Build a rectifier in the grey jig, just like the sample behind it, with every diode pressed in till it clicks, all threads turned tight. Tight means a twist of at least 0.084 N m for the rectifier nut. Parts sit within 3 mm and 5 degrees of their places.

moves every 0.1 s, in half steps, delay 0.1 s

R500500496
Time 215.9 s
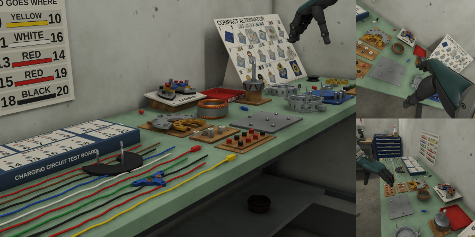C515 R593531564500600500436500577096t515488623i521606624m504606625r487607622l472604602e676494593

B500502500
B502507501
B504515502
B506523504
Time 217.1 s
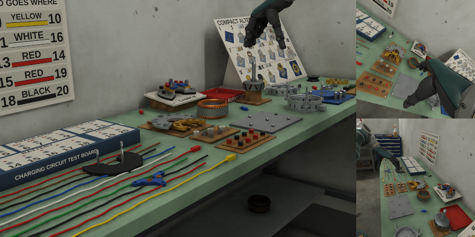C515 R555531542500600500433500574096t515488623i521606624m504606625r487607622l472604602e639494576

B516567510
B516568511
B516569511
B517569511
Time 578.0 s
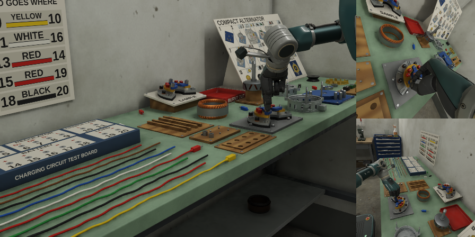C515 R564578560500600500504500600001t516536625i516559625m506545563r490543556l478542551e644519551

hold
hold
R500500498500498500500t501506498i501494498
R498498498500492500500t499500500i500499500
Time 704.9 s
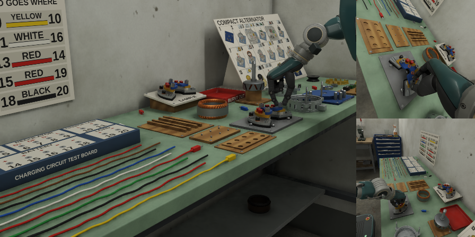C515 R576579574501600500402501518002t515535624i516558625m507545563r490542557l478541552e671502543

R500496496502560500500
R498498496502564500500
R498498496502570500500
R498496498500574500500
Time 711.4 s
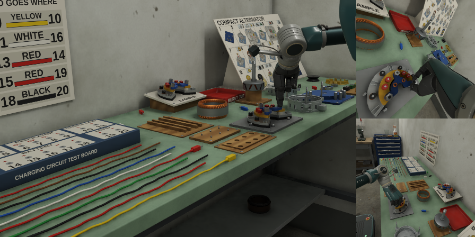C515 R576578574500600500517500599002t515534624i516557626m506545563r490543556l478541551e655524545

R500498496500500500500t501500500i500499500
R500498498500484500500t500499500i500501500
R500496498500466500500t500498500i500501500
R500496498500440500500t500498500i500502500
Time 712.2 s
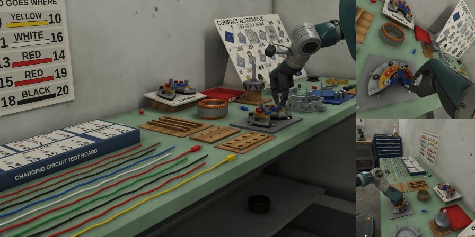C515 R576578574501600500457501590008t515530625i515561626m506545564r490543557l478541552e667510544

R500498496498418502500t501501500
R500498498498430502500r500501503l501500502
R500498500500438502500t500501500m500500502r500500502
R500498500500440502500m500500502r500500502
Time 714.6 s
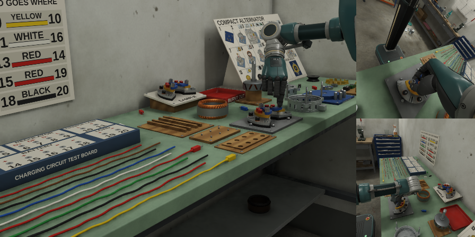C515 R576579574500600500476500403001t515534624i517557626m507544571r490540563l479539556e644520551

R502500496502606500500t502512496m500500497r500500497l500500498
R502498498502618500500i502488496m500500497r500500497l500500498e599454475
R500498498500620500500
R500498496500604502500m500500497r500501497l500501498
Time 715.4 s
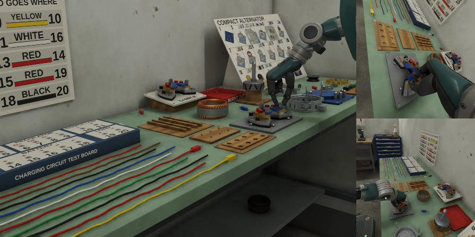C515 R576579574501600500400501506001t514534624i516557626m507544565r490541557l478540552e671503543

R500498496500562502500
R500498494500562500500t504512497r499501499l500501499
R500498494500564500500
R498498496500570500500
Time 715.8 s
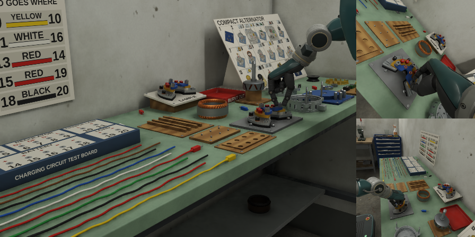C515 R576579574500600500410500544002t514534624i516557626m507545563r490542557l478541551e672501542

R498498496502576500500
R498498496502584498500t504513496r500501499
R498498496500600498500
R498498498500610500500
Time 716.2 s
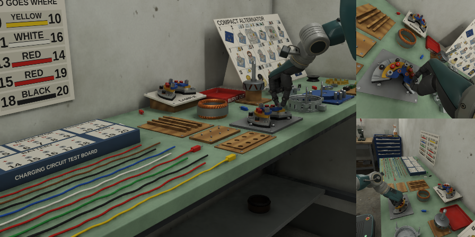C515 R576579574500600500454500589002t515534625i516557626m507545563r490542556l478542551e666512544

R498496498502600500500
R498496496502578498500
R500496496500544498500e460528506
R500498496500518498500t502508498i501493498
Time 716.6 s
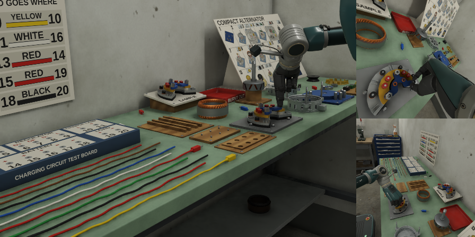C515 R576578574499600501516500599002t515535625i516558626m507545563r490543556l478542550e655525545

Rt500501500i500499500
Rt500499500i500501500
Rt501498500i500501500
Rt501498500i500501500
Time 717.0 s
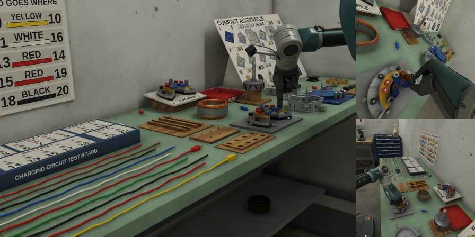C515 R576578574500600501520499598004t514533625i516559627m507545563r490543556l478542550e654525545

Rt501497500i500502500
Rt500494500i499507499m500500502r500498502l500499502
Rt500496500i499506499m500497504r500499503l500499503
Rm500499507r500498507l501498506
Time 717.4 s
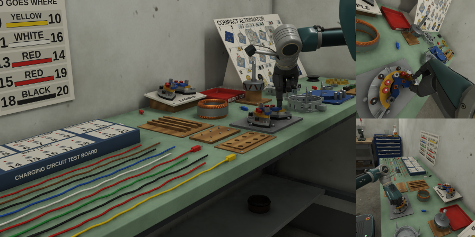C515 R576578574500600500520500598010t515529625i515563626m507545564r490542557l478541551e654525545

Ri500501500m500500504l501499503
Rt500501500i500499500m500500502l501498504
Rm499500502r500500502l501499503
Rr500500502
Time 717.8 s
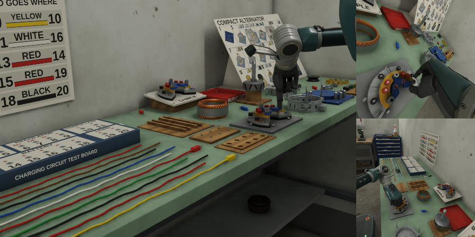C515 R576578574500600500520500598012t515528625i515566626m507543569r490540563l479539557e654525545

Rm500500502r500500502l500500502
Rm500500502r500500502
R500494498m500500502l500500501
R500486498m500500502
R500478498m500501502
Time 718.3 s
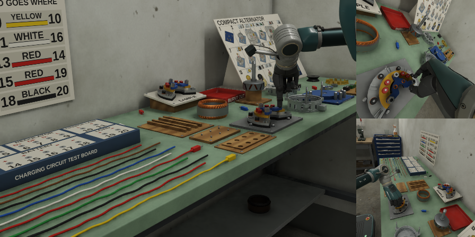C515 R576578574500600500520500598011t515529625i515565626m506543572r490540566l478539559e654524546

R500476496
R500480496
hold
hold
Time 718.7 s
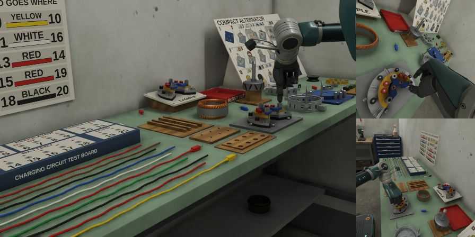C515 R576574574500600500520500598011t515528625i515565626m506544574r490540566l478539559e654523546

hold
Rt500499500i500501500
Rt499493501i499509502
Rt499479502i499523502
Rt500467500i500533499
Rt501467497i501530496
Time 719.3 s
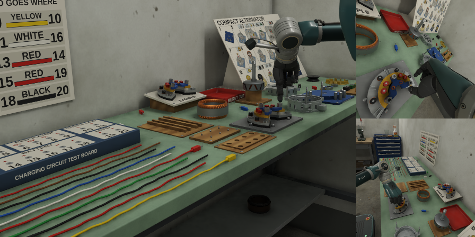C515 R576574574500600500520500598032t514515627i514581628m506544574r490540566l478539559e654523546

hold
hold
hold
hold
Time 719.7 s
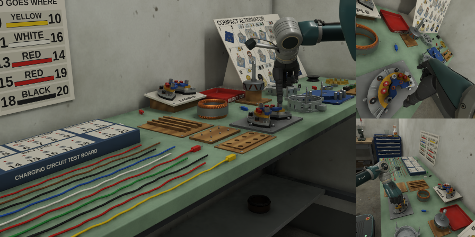C515 R576574574500600500520500598071t515488623i515605624m506544574r490540566l478539559e654523546

R500500496500486500500t500504501i500491502
R500500496500472500500t500509501i500489501
R502502498500460500500t500513501i500486500
R502502498500454500500t500512499i500488493
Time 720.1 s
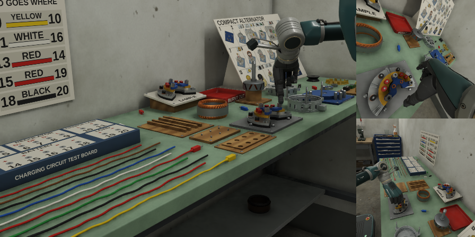C515 R576574574500600500510500599063t515492624i515597626m506544574r490540566l478539559e657521546

R500502498500452500500t500511494i500487485
R500502496500452500500t500511487i501489484
R500502496500452502500t500511484i501490489
R500502496500452502500t500510488i501490496
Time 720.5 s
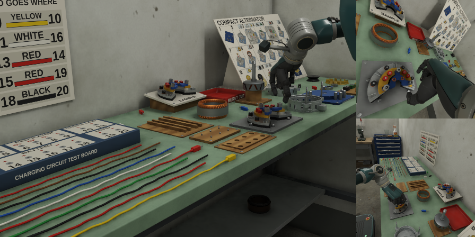C515 R576575574501600500471500596035t516511616i516578610m506544574r490540566l478539559e666511544

R500502498498452500500t501512494i501490500
R500502498500452500500t501510498i500495500
R500502498500452502500i500500499
R500502496500452502500t500502499i501496498m500500499r500500499l500500499
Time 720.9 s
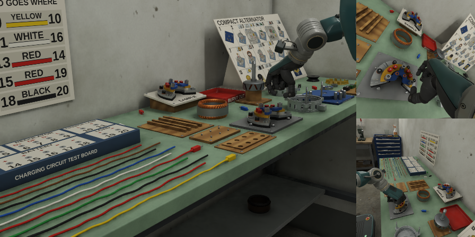C515 R576576574501600500443500582019t516523607i517568608m506544574r490540566l478539559e670506543

R500502496498452500500t500496500i500497500m499500500r500500501l501500500
R500504498500452500500t500501500m500500501
R500502498500452500500m500500501r500500501
R502502498500450500500t501510497i501492497m500500498r500500498l500500499
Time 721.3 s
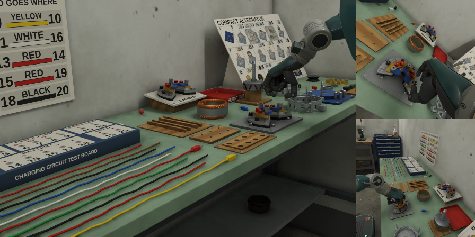C515 R576576574500600500418500557017t517523607i517566607m506544574r490540566l479539559e672502542

R500502496500450500500t501501500i500499500m500500499r500500499l499500500
R500502496500452502500t501503499i501498499l500501500
R498504496500452500500t500498501i499504501m500500502r500500501l500500501
R500502498500450500500m500500501
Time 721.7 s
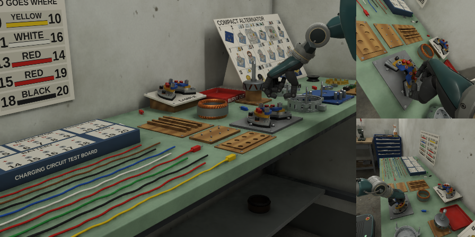C515 R576577574500600500403500525010t518528606i518563607m506544573r490540565l478539559e672501542

R498502496500450500500
R498502494500450502500i500501501
R500502496500450502500
R500502496500452500500
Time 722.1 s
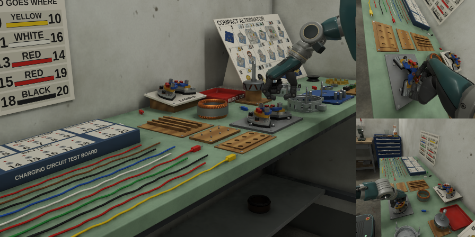C515 R575578574500600500401500485012t517528606i517566608m506544574r490540566l478539560e668507544

R500502496500458500500
R500500496500468500500
R500500498500482500500
hold
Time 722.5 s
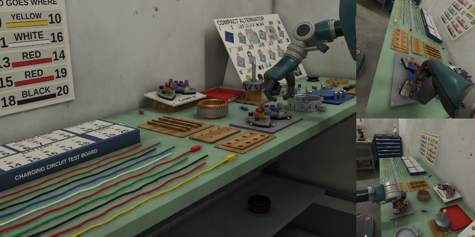C515 R575579574500600500409500458012t517528606i518566608m506544574r490540566l478539560e664512545

hold
hold
R502508498
R502516498
R500520498
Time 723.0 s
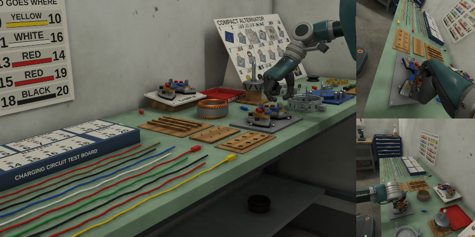C515 R576579574500600500410500457012t517528606i518566608m506544574r490540566l478539560e663512545

R500516498t500502500i500497500e494502502
R500510496t500505500i500495500
Ri500495500
Ri501495500
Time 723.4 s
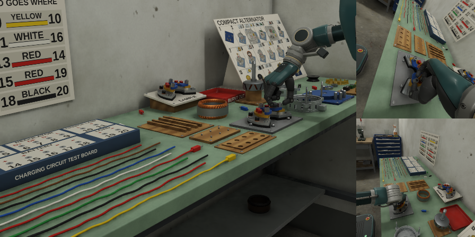C515 R576583574500600500409500457008t517531606i518563608m506543574r490540566l478539560e663513546

Rt500502500i501495500
Ri501495500
R500498498t500497500i500495500
Rt501505497i501494496m500500499r500500499l501500499
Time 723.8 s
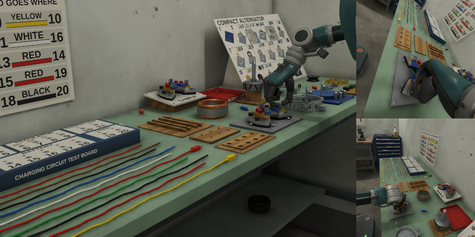C515 R575583574500600500409500457004t517531606i518557609m506543574r490540566l478539560e663513546

Rt502513493i503488491m500500497r500500497l501500497
Rt502519489i504483487m500500497
R502498498500502500500t502518490m500500497r500500497l501500497
R502498498500520500500t502519489i504481487m500500497r500500497l501500497
R502498498502542500500m500500497
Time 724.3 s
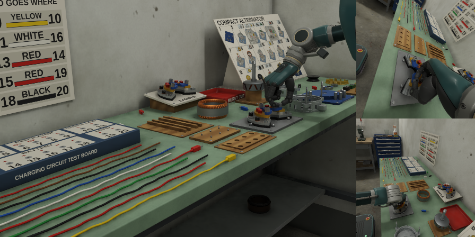C515 R576583574500600500409500458002t518534606i518557608m506544571r490540563l479539557e663513546

R502498498502560498500m500500497r500500497l500500498
R502498498500570498500m500500497r500501497l500500498
R502500498500570500500
R502498498502564500500m500500497r500501498l500501498
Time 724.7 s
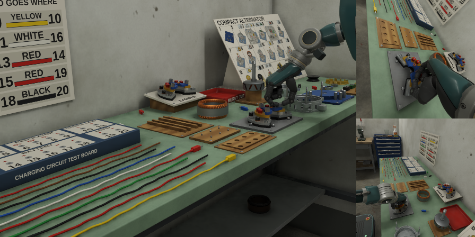C515 R576583574501600500400501503002t518534606i519557608m506544567r490540559l479539553e670505543

R502498496502558500500
R500498496500558500500
R500498496500562500500m500501498r500501499l500501499
R500498496500566500500e500528494
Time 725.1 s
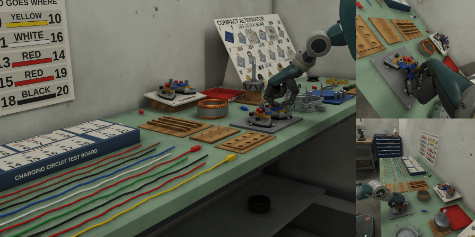C515 R576583574500600500408500540002t518534606i519557609m506544564r490541558l479540552e671503543

R500498496500570500500
R500498498500578500500r499501499l500501499
R500496498502580500500
R500496498502576500500
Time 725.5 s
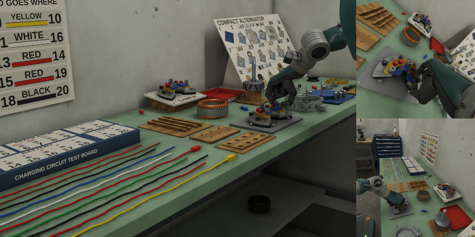C515 R576583574500600500446500584002t518534606i519557609m506545563r490542556l478541551e669514542

R500498498500568498500
R500498498500560498500
R500498498500552498500
R500496496500544498500
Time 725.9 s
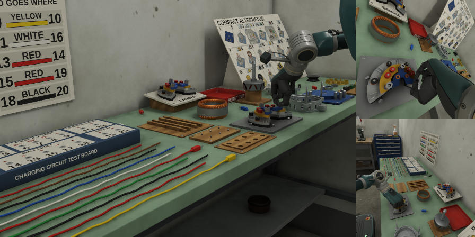C515 R576583574500600501485499599002t517534606i519557609m506545563r490542556l478542551e663523541

R500496496500534500500e470522504
R500498498498524500500
R500498498498514500500
R500498498500510498500
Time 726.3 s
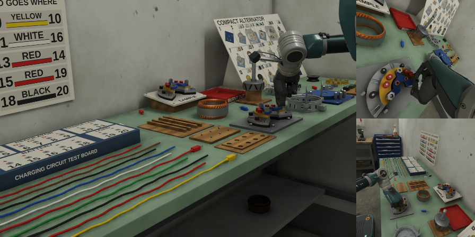C515 R576583574500600501511499599002t516534606i519558609m506545563r490542556l478542551e657529542

R500498498500502498500
R500498498500490500500
R500496498498488500500t502510495i502489494
R500496498498494500500t499500500i500499500
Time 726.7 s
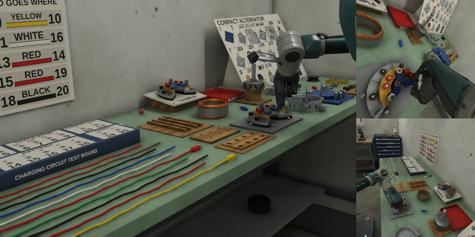C515 R576583574500600501510499600002t517534606i519557609m506545563r490542556l478542551e657529542

R498496496500498500500t499499500i499501500
Rt499498500i499502500
R500498498t500498499i499503499
Rt500497500i500503500
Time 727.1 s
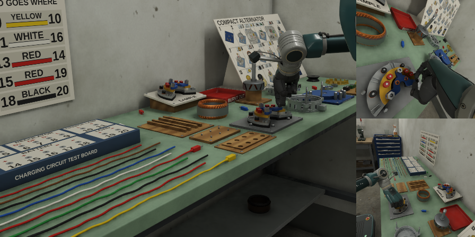C515 R576583574500600501508499600004t516533607i519559609m506545563r490542556l478542551e657529542

Rt501493501i499508499m500499504r500500503l500499503
Rt501495500i499506499m500498507r500499504
Rt501498499m500498507r501497504l501498506
Rt500501499m500500506r500499505l501499504
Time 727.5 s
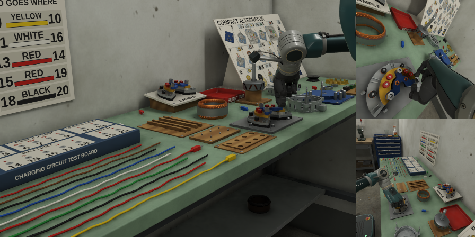C515 R576583574500600500508500600013t517526607i518566608m506543568r490541559l478541553e657529542

Rm500501505l500500503
Rt500501500r500501503l500500502
Rr500500502
Rr500500502l501500501
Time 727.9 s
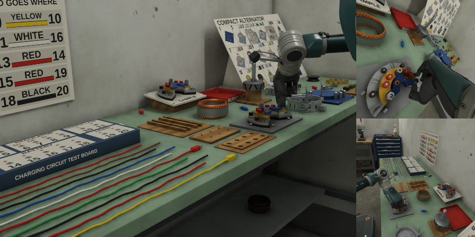C515 R576583574500600500508500600013t517528606i518567608m506544574r490541564l478540558e657529542

Rr500500502l501500501
R500500496500494500500
R500500496500480500500l500499501
R502500498500466500500
R502498498500452500500
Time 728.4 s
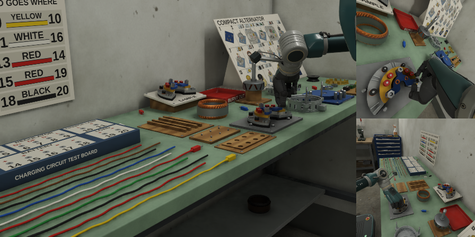C515 R576583574501600500498500600012t517528606i518567608m506544574r490541566l479539559e660526542

R500498498500444502500
R500500496500442502500
R500500496500442500500
R500500498500442500500
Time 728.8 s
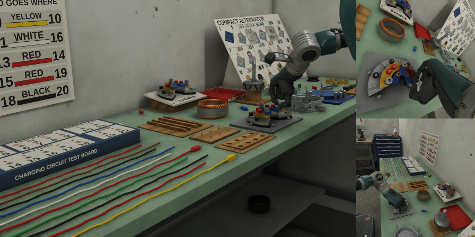C515 R576583574501600501459500591012t517528606i518567608m506544574r490541566l478539559e668515542

R498500496498450502500i500499500
R498500496498462502500
R496500492500476502500t501505500i501495500
R496500492500488500500
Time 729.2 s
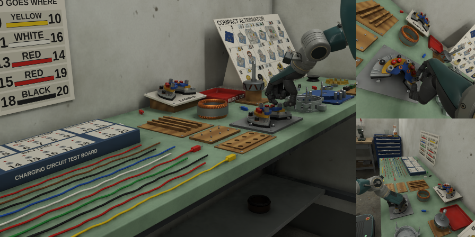C515 R577583575500600500432500573012t517528606i517566608m506544574r490541566l478539559e671508542

Ri500495500
Rt500502500i500495500
R502500498t499496500
Rt500496500i501495500
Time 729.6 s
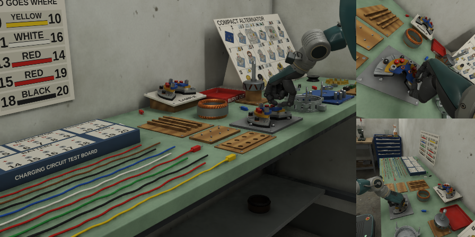C515 R576583574500600500430500571005t518532606i518560608m506544574r490541566l478539559e671508542

Rt500502499i500497499
Rt501512496i502491495m500500498r500500498l500501498
Rt502519491i503485490m500500497r500500497l501500497
Rt502518490i504483488m500500497l501501497
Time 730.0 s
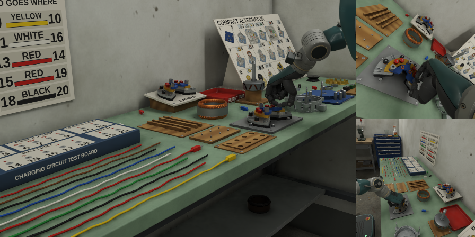C515 R576583574500600500430500571003t517533606i518558608m506544573r490541566l478539559e671508542

R500498496500508500500t502515493i503485491m500500497r500500497l501501497
R500498496500524500500t501512494i502487492m500500497r500500497
R500498496500534500500i503486491m500500497l500500498
R500500498500538500500t502514492i503484490m500500497r500500497l500500498
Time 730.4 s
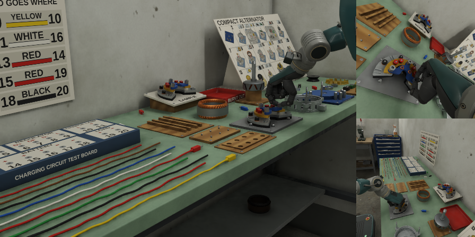C515 R576583574500600500438500579002t517534606i519559608m507544569r490541561l479540555e670511542

R500500496500536500500t503516490i503482488m500500497l500500498
R500498498500534500500t504518489i503481487m500500497r500501497l500501498
R500498498500528500500m500500497l500501498
R500498498500522498500m500501498r500501498
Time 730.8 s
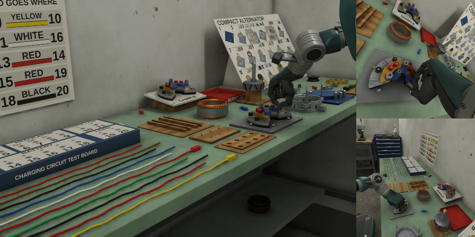C515 R576583574500600500457500590002t515534606i518558608m507544565r490541558l479540553e668515542

R500500496500516498500m500501498l500501499
R500500496500510500500t506517490i504483489r499501499l500501499
R500500496500500500500t506518489
R498500496500490500500i504482488r500501499
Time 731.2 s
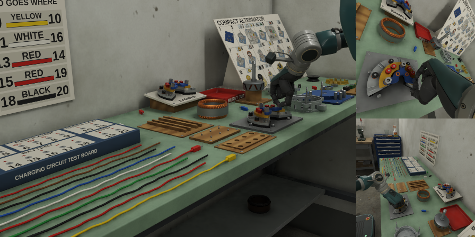C515 R577583574500600500469500595003t515534606i518558608m507545563r490542556l478542551e666519541

R498498496500488500500t503510495i502490495
Rt499500500i500499500r500499500
Rt499499500i500501500
Rt499498500i500502500
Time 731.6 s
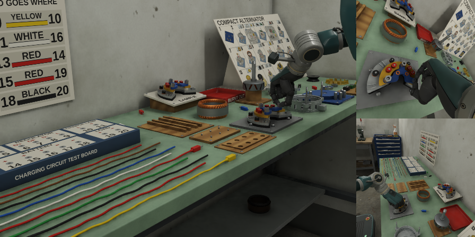C515 R577583574500600500464500593003t516534606i518558608m507545563r490542556l478542551e667517542

Rt500497500i500502499
R500500498t501497499i500502499
Rt501494500i499506500m500499504r500500502l500499501
Rt501497500i499505500m500499506r500499506l501498505
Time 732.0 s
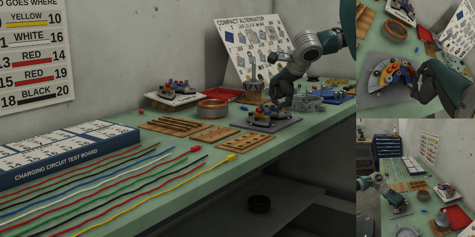C515 R576583574500600500464500593008t515530606i518561608m507545563r490541556l478542551e667518542

Rt501499500m500500507r500499505l500498504
Rt502501500m500500506l501498506
Rm500500505r500500502
Rm500500504r500500502l501499504
